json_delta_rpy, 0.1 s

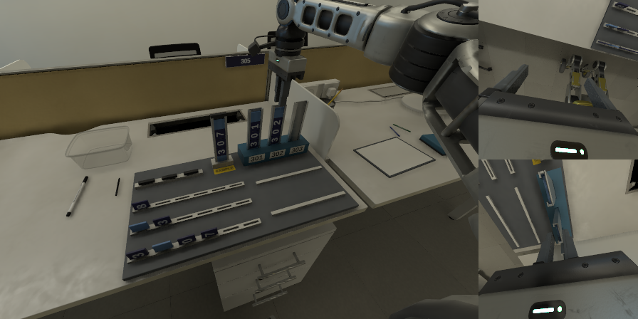R 588 -303 214, 0 0 -100, 100 0 0, 18. L 280 320 303, 0 0 -100, 0 -100 0, 110. Base. Head -18 42. Camera 120 -26 460, 71 -23 -67, -31 -95 0

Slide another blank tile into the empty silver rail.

{"right": {"position": {"x": -3.2, "y": 1.5, "z": 3.5}}}
